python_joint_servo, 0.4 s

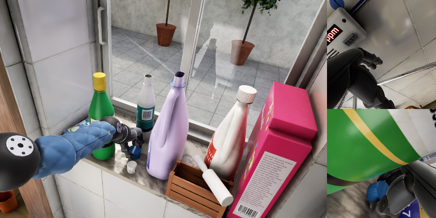R joints 17 51 -34 71 34 -29 8, 499 -512 23, 9 -26 -96, 99 14 5, 41, tips 17 17 123, 26 74 125, 6 74 124, -13 40 60. L joints 84 53 -56 117 67 -99 55, 478 250 477, 0 0 -100, -100 0 0, 96, tips 17 13 122, 29 -106 123, 6 -107 125, -18 -107 121. Torso joints 606. Camera -23 -793 630, 78 28 -56, 40 -91 11
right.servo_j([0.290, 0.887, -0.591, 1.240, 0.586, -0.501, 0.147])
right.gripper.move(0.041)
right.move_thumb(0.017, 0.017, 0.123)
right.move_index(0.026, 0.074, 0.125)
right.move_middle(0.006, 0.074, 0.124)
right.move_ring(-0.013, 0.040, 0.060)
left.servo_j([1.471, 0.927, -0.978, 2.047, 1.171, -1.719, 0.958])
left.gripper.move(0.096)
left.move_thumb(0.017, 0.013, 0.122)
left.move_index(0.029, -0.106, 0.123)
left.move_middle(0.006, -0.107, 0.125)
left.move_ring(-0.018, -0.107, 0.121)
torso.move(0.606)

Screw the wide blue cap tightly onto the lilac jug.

right.servo_j([0.286, 0.899, -0.585, 1.266, 0.585, -0.519, 0.156])
right.gripper.move(0.026)
right.move_thumb(0.018, 0.030, 0.122)
right.move_index(0.025, 0.068, 0.123)
right.move_middle(0.006, 0.068, 0.123)
right.move_ring(-0.013, 0.042, 0.056)
